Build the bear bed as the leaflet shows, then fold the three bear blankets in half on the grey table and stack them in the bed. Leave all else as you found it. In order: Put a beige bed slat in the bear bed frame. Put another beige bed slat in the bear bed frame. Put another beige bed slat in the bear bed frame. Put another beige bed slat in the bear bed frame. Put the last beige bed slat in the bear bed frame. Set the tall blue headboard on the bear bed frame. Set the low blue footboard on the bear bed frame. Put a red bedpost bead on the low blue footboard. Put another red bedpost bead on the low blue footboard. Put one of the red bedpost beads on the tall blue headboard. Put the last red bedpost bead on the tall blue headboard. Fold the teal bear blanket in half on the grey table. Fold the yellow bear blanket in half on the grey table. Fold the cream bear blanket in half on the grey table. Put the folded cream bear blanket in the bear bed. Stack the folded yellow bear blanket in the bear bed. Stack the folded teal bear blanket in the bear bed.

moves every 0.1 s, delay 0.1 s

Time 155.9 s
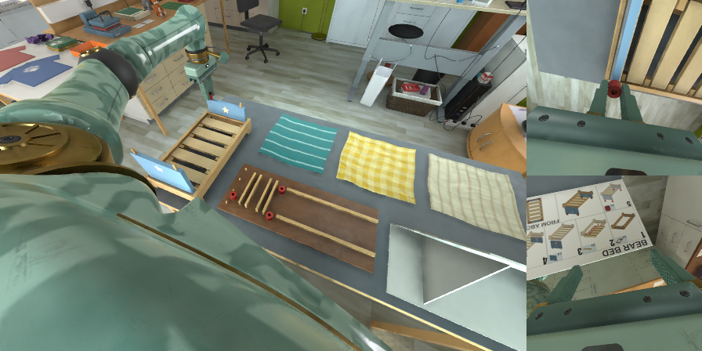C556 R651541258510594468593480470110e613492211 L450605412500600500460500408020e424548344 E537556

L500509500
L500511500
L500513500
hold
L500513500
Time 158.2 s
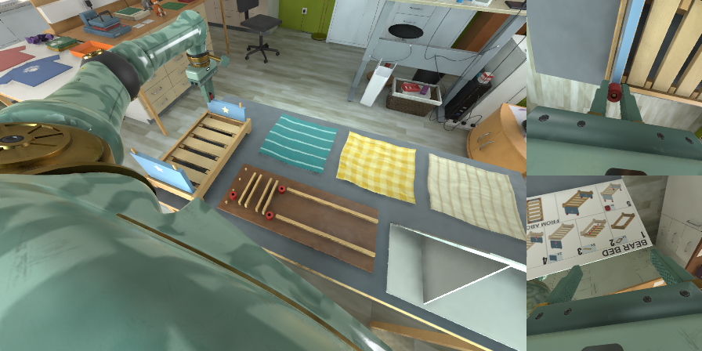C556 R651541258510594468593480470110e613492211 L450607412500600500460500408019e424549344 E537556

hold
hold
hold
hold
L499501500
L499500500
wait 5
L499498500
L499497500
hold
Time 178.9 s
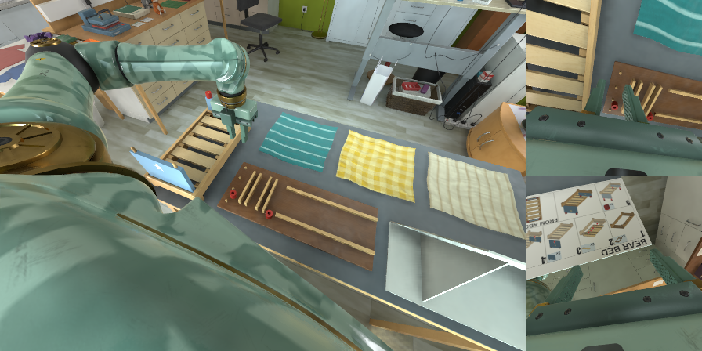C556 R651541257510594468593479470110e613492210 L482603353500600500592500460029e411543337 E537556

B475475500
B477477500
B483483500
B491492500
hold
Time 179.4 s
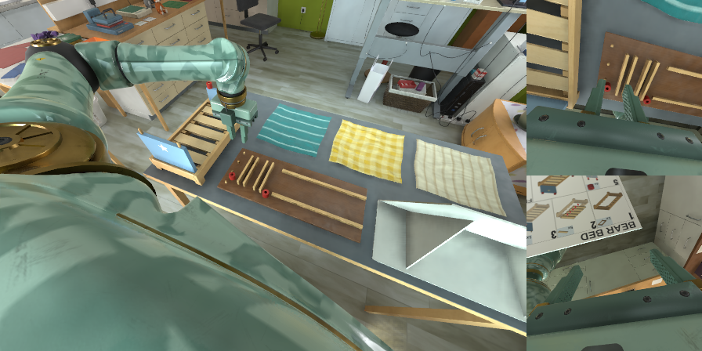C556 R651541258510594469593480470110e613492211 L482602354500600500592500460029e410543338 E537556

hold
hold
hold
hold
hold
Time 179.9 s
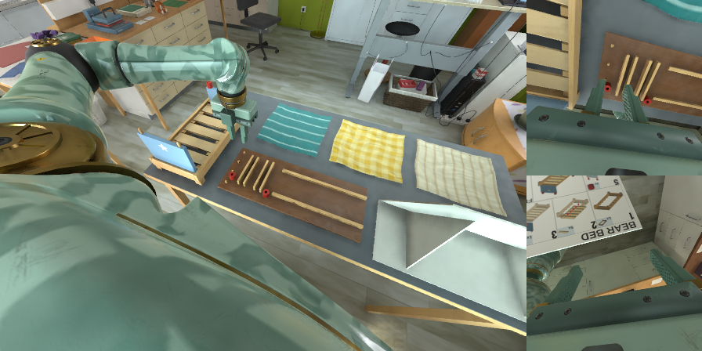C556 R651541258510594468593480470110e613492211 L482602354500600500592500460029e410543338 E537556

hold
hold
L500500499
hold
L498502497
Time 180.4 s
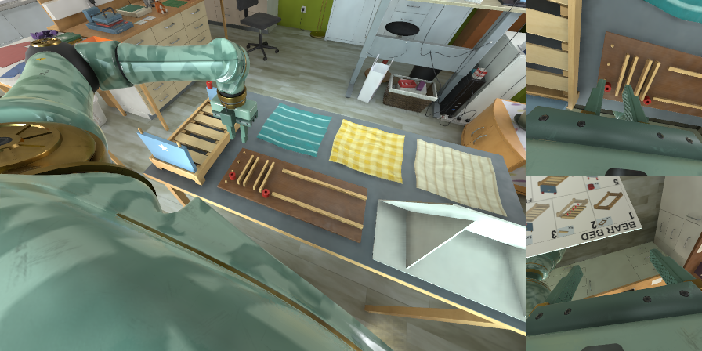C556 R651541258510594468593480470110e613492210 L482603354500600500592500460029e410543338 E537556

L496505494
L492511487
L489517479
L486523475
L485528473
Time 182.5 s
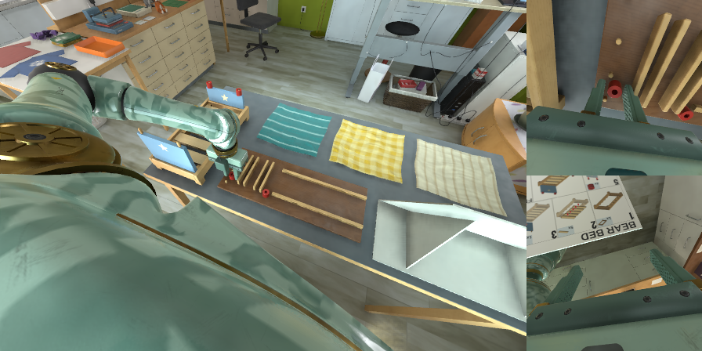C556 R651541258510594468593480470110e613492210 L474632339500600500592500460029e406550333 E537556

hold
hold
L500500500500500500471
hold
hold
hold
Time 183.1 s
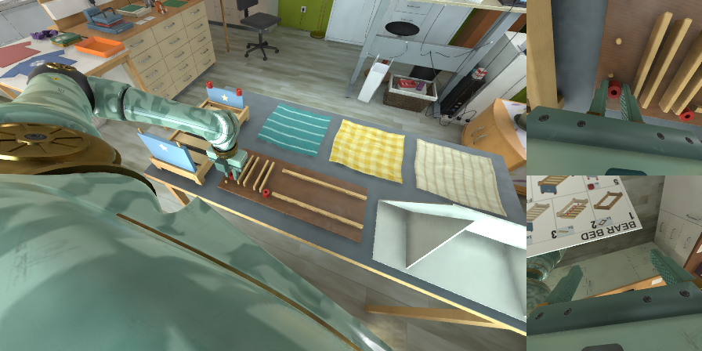C556 R651541258510594468593480470110e613492210 L474632339500600500592500460021e406550333 E537556

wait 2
L500495500
L500488500
L500478500
L500469501
L500461501499500500500
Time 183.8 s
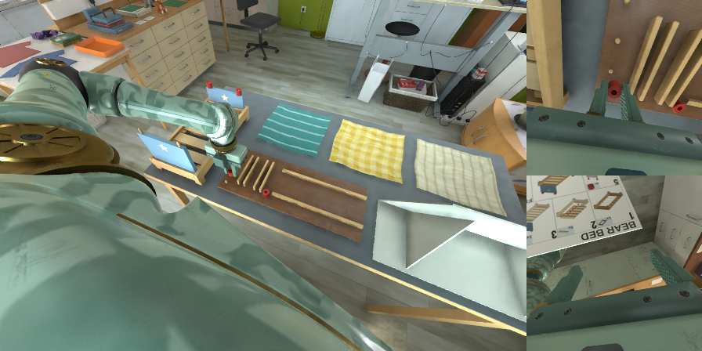C556 R651541258510594468593480470110e613492210 L474625339501600501591500460021e405548333 E537556

L500456501
L498455501499502500500
L495455502500504500500
L490457504500509500500
L485461505499513500500
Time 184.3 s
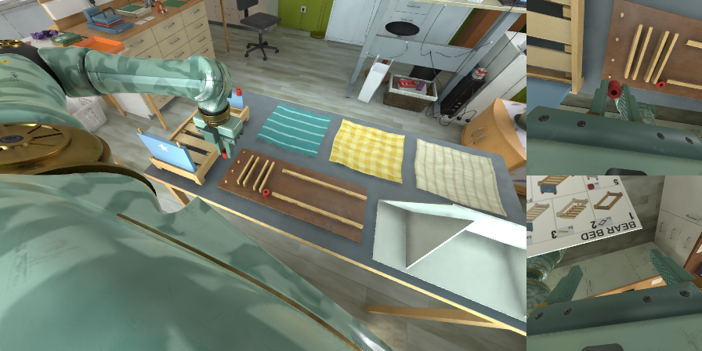C556 R651541258510594468593480470110e613492210 L473602341501600501590499456021e401541331 E537556

L481468505499516500500
L480474506500517501500
L479480506500517501500
L479484505499517500500
L479486505500517500500
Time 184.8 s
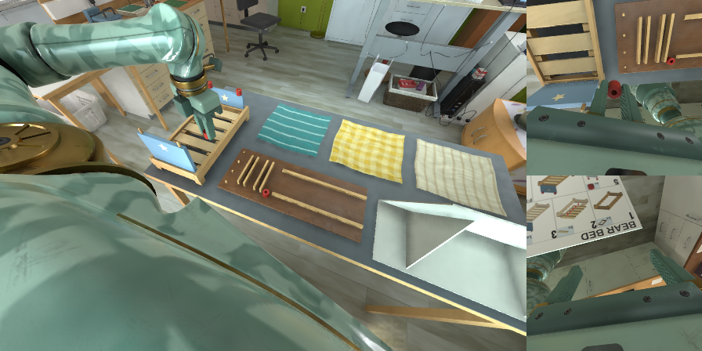C556 R651541258510594468593480470110e613492210 L462587344500600500572500431021e393535323 E537556

L479487505500517500500
L479489505500517500500
L478490505500517500500
L477492505500517500500e489500484
L477493504500517500500
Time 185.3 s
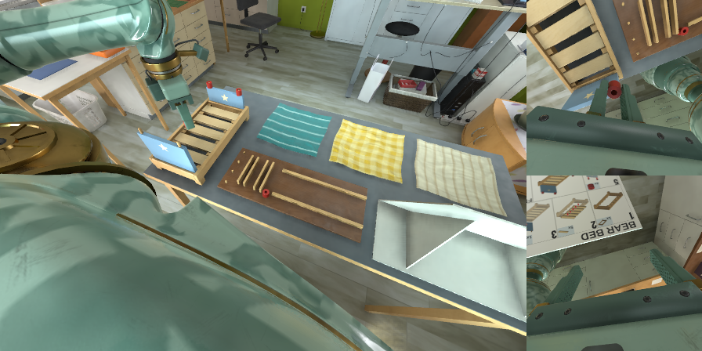C556 R651541258510594468593480470110e613492210 L450580347501600500544499410021e385532312 E537556

L477494504500517500500
L476496504500517501500
L475498503500517500500
L475499503500518500500
L474500503501518500500
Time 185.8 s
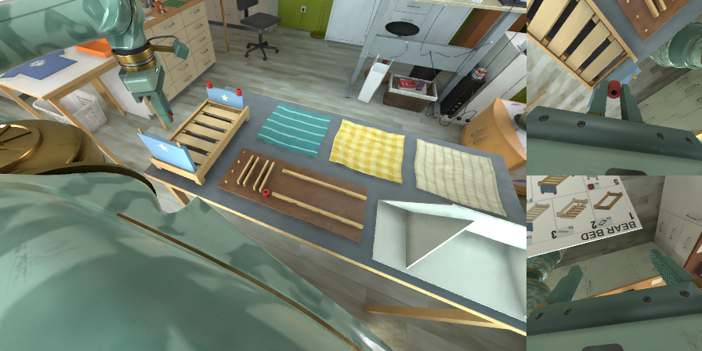C556 R651541258510594468593480470110e613492210 L438579349501600499516499401021e381531305 E537556

L474501503501517500500
L474501503500517500500
L474501503500517500500e496507488
L474501504500517500500e495509487
L475501503500517500500e497508490
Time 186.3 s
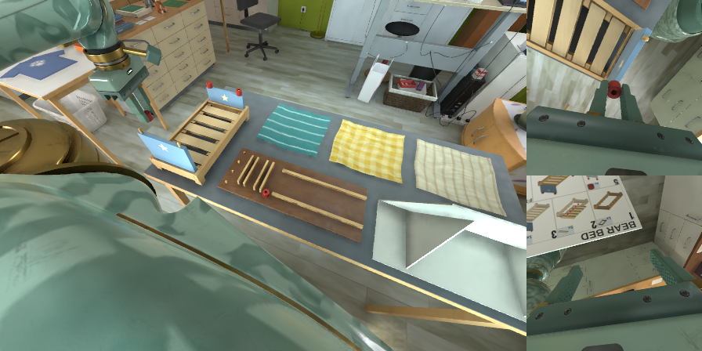C556 R651541258510594468593480470110e613492210 L422579351501600499480499402021e377534295 E537556

L477502502500515500500
L481501502501513500500
L486500502501509501500
L491500501500506501500
hold
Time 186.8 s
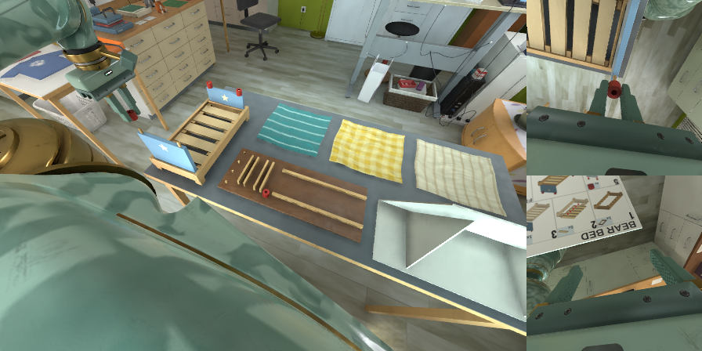C556 R651541258510594468593480470110e613492210 L414580353500600500461500408021e376537291 E537556

hold
hold
L500500500
L500502500
L500504500501500500500
L499505499
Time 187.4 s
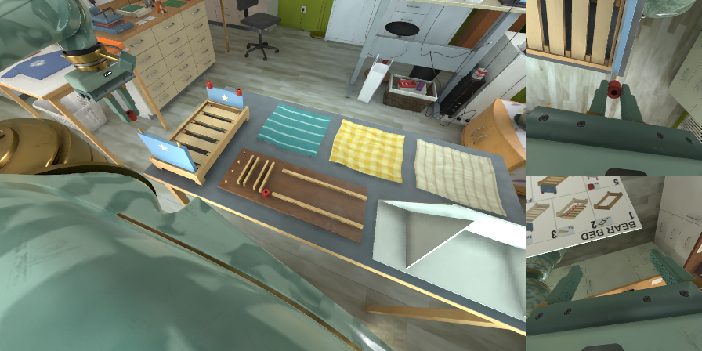C556 R651541258510594468593480470110e613492210 L413581353500600499459499409021e376537291 E537556

L499505499
L500505499
L500505499
L499505499
L499505500
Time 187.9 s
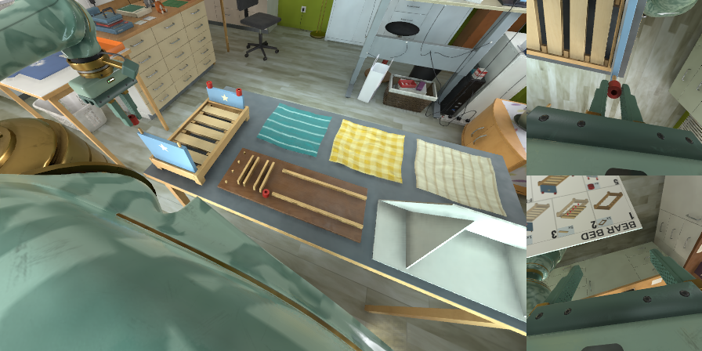C556 R651541258510594468593480470110e613492210 L413584352500600500459500409021e376538290 E537556

L500504500
L500503499
L500502499
L500503500
L500504500
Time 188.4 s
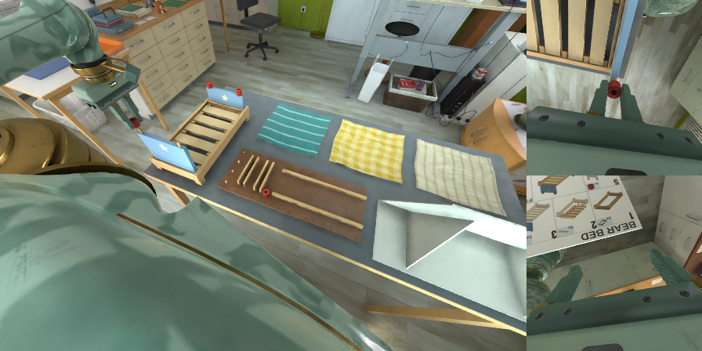C556 R651541258510594468593480470110e613492210 L413586352500600500459500409021e376539290 E537556

L500504500
L500504500
L500504500
L500504500
L500504499
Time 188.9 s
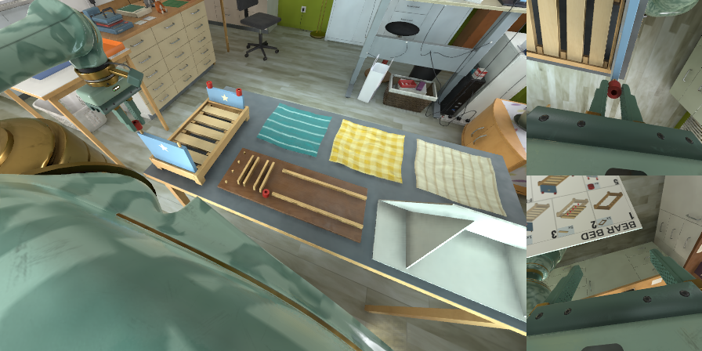C556 R651541258510594468593480470110e613492210 L413588352500600500459500409021e376539290 E537556

L499504499
L499504500e500507500
L499505500e500506499
L499506500
L499500500500500500500
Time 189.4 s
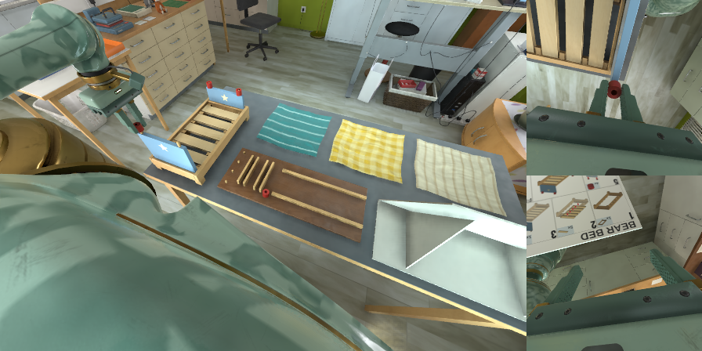C556 R651541258510594468593480470110e613492211 L413590352500600500459500409021e376541290 E537556

hold
hold
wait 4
L499500500
L499503500
L499506500
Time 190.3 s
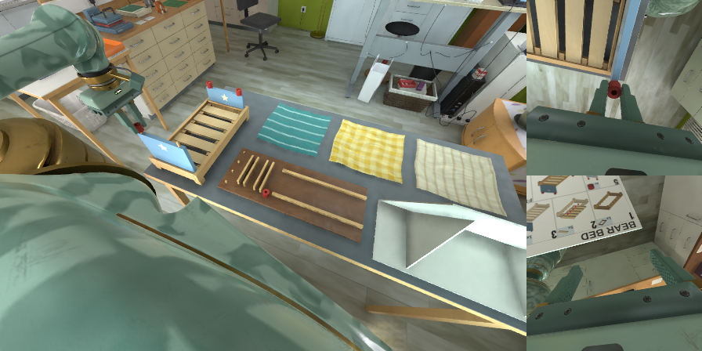C556 R651541258510594468593480470110e613492211 L413590352500600500459500409021e376541289 E537556

L499508500
L499507500
L499505500
L499505499
L499506499
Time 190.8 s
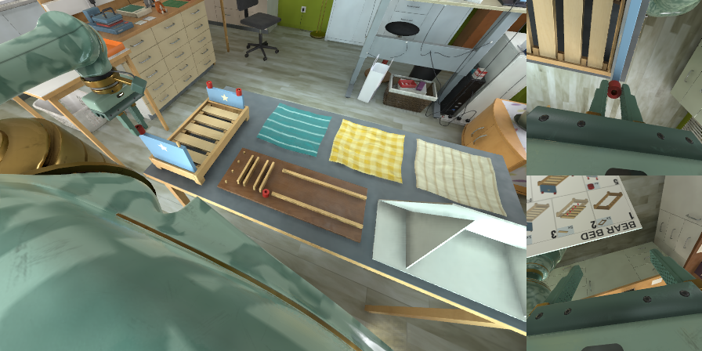C556 R651541258510594468593480470110e613492211 L413592352500600500459500409021e376541289 E537556

L499506500
L499507500
L499508500
hold
L499509500
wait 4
L499506500
L499504500
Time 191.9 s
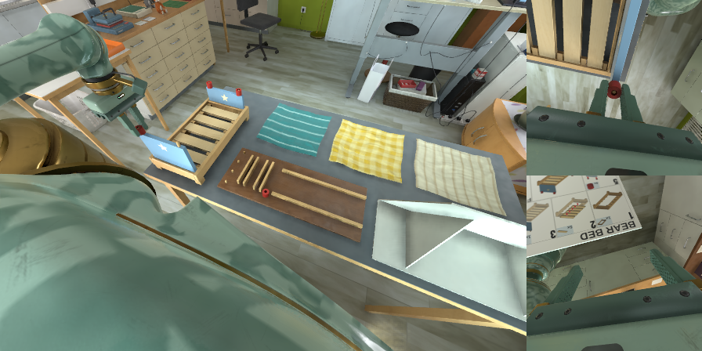C556 R651541258510594468593480470110e613492211 L412592353500600501459500409021e376541290 E537556

L500501500
L500499500
hold
hold
hold
hold
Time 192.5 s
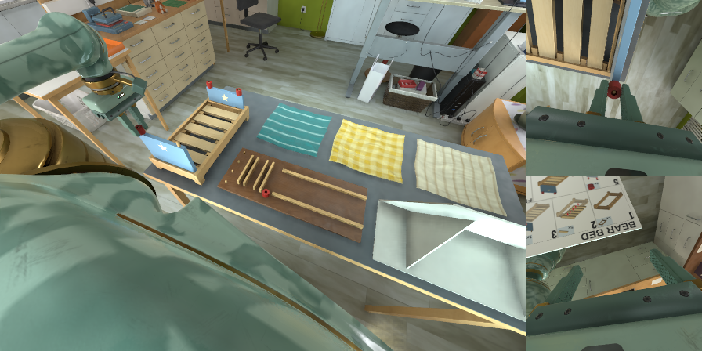C556 R651541258510594468593480470110e613492210 L413592352500600500459500409021e376541289 E537556

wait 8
L499499500500500500511
hold
hold
hold
L500497499
L500492499
L501484499
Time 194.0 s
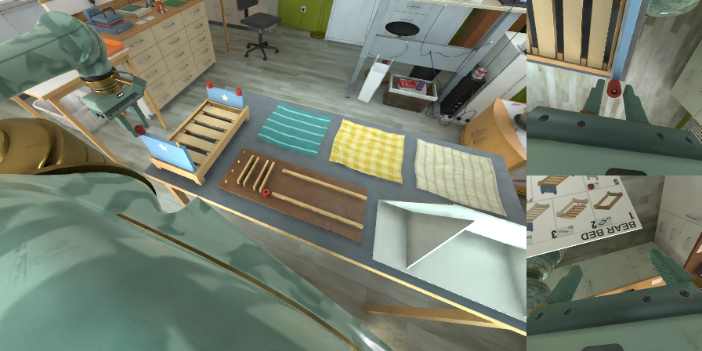C556 R651541258510594468593480470110e613492210 L413592352500600500459500409032e376540289 E537556

L501474500
L510472498e501493506
L524477495
L536485493
L541495492
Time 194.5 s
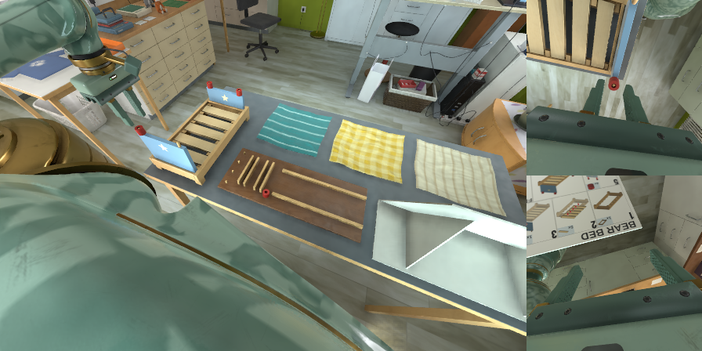C556 R651541258510594468593479470110e613492210 L418581351500600501459500409032e377537292 E537556

L543500491
L544502491e510499526
L544503490e513501529
L543504490
L543506489
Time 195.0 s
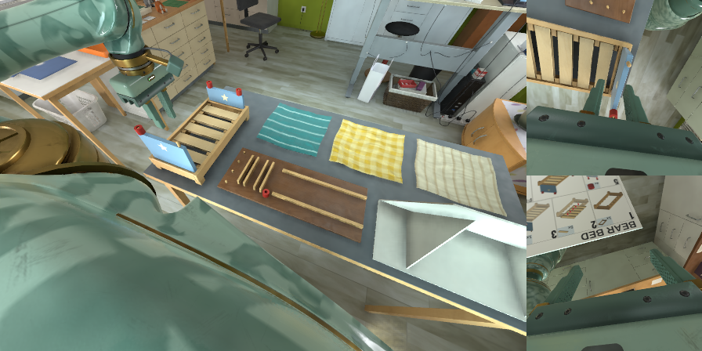C556 R651541257510594468593480470110e613492210 L441579346500600500459500409032e381534305 E537556

L543508488
L541511487500499500500
L540514486
L539516486
L538517485
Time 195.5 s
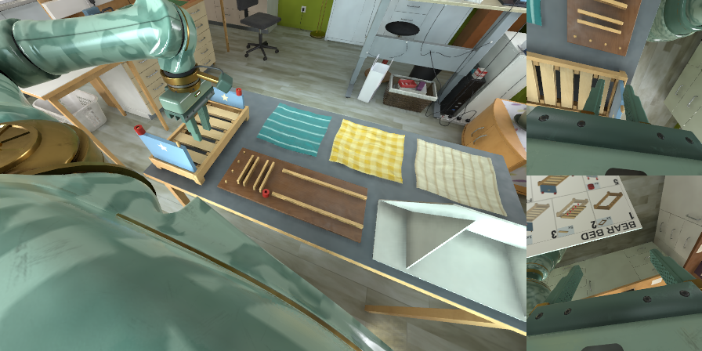C556 R651541258510594468593480470110e613492210 L464585340500600500460500408032e393534323 E537556

L537518485e532506528
L537519484
L537520484
L536521484500500500500
L534523485
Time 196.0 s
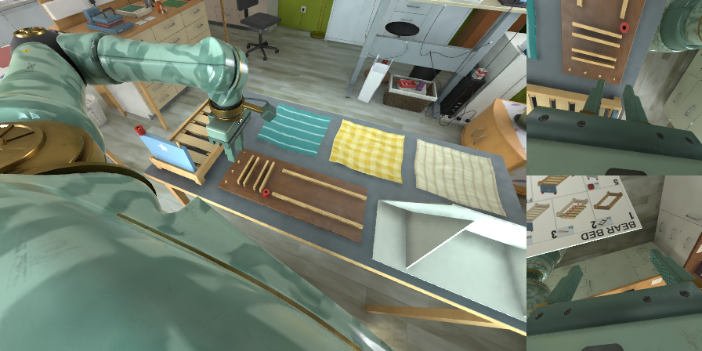C556 R651541258510594468593479470110e613492210 L484596331500600500460500408032e411540338 E537556

L532527486
L526531487
L520536489
L513538492
L507536495501501500500
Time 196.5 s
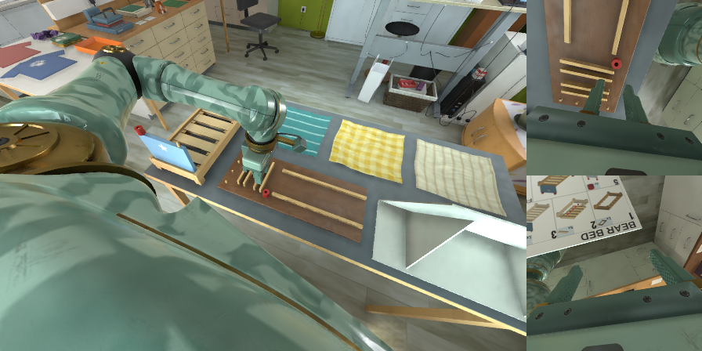C556 R651541258510594468593480470110e613492210 L500611324500600500460500408032e430550345 E537556

L503529497
L501519499
L499510500
hold
hold
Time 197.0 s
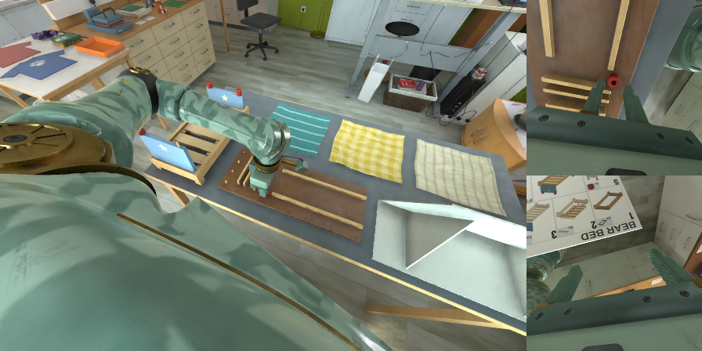C556 R651541258510594468593480470110e613492210 L502625322500600500459500409032e434558344 E537556

hold
L500502500
L500506500
L500512500
L500516501
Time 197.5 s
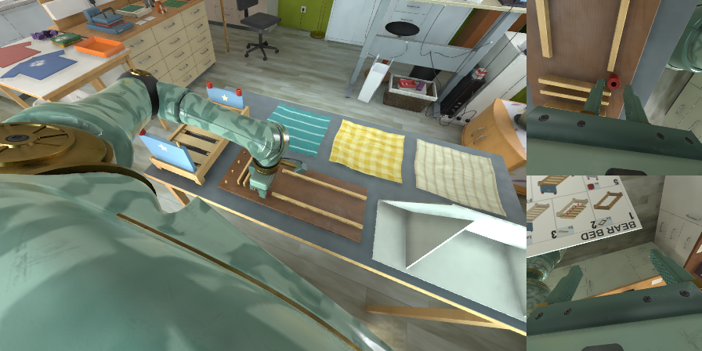C556 R651541258510594468593480470110e613492210 L502627322500600500459500409032e434558344 E537556

L500514500
L500509500
L500504499
hold
hold
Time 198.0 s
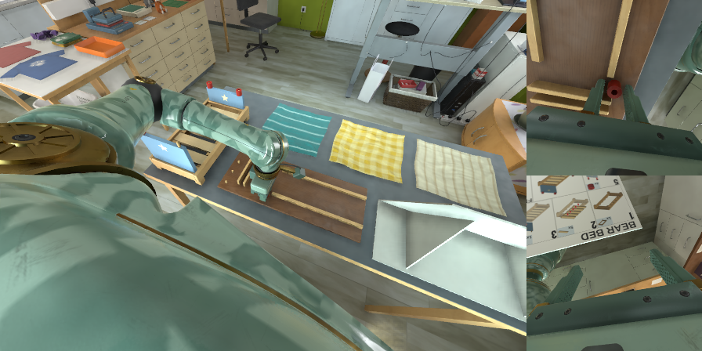C556 R651541258510594468593480470110e613492210 L502632322500600500459500409032e434562343 E537556

L500499500500500500468
hold
hold
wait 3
L500495500
L499488500
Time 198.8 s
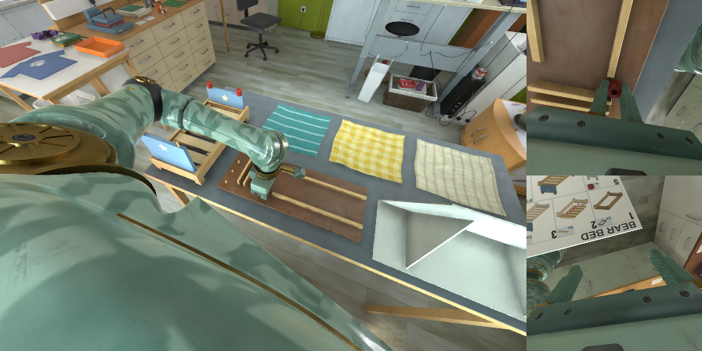C556 R651541258510594468593480470110e613492210 L502632322500600500459500409019e434561343 E537556

L499478500
L499468501499499500500
L497459503
L493455504
L486456506
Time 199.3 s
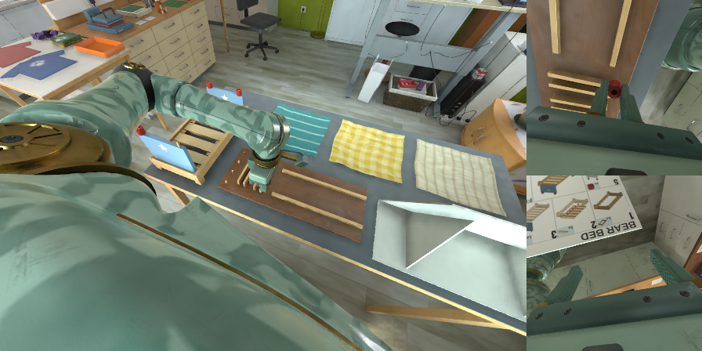C556 R651541258510594468593480470110e613492210 L502618323500600500460500408019e432554345 E537556

L479459508
L471464510
L467468511499500500500
L465469511
L464470512
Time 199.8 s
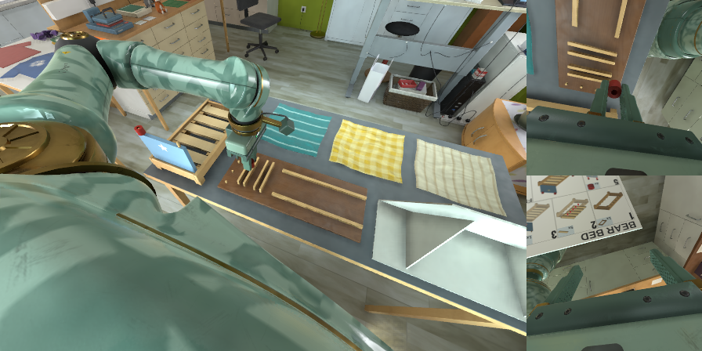C556 R651541258510594468593480470110e613492210 L490598328501600500460500408019e417541342 E537556

L463471512
L463472512
L460476511500500500500
L457481510
L455488509
